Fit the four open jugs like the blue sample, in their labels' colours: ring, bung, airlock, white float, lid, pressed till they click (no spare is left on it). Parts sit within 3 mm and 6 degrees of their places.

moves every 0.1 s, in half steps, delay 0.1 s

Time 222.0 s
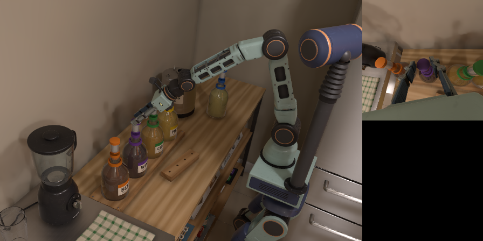C534 R476722578434574509514500599052e597624566

hold
hold
R510488499
R523474497501500498500
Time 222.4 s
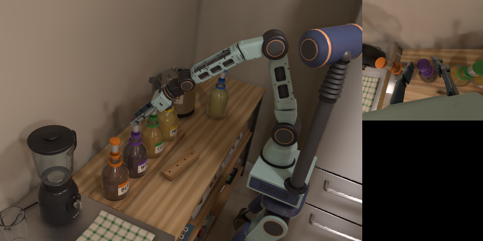C534 R477722578434575509514500599061e597624566

R550466494500500488500
R573468490497500477500
R586468488495500469500
R590468486494500466500
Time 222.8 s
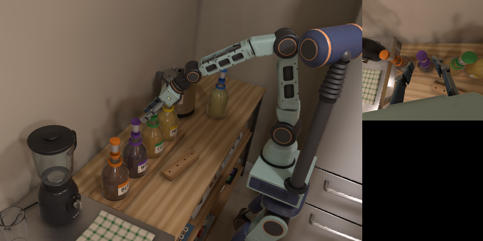C534 R489715577442581509514500599061e607621564

R584470487496500467500
R573474490496500472500
R554482490498500480500
R534490494499500490500
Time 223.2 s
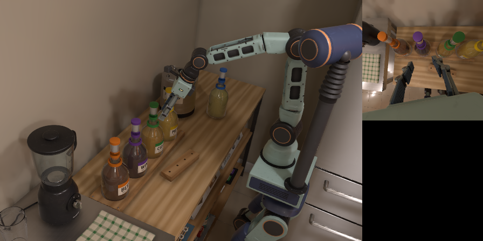C534 R506708574460592506514500599061e616619560

R517494499
R509498501
hold
hold
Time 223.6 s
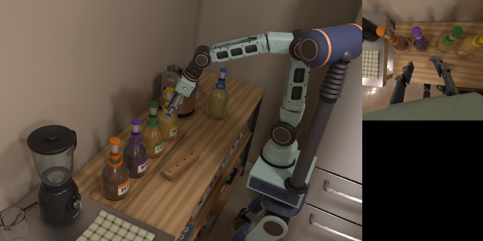C534 R509707573463593506514500599061e619618558

hold
hold
hold
hold
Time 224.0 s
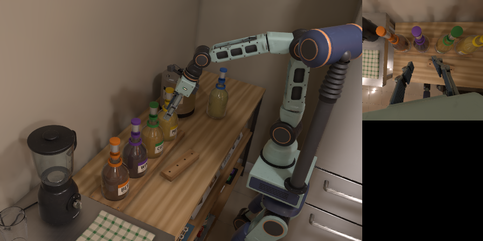C534 R509707573463593506514500599061e619618558

hold
hold
hold
hold
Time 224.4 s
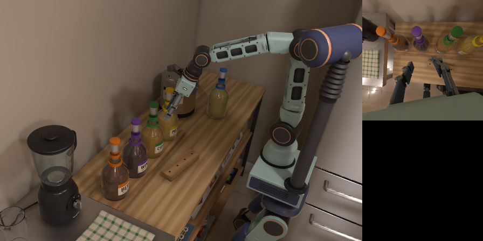C534 R509707573463593506514500599061e619618558

done
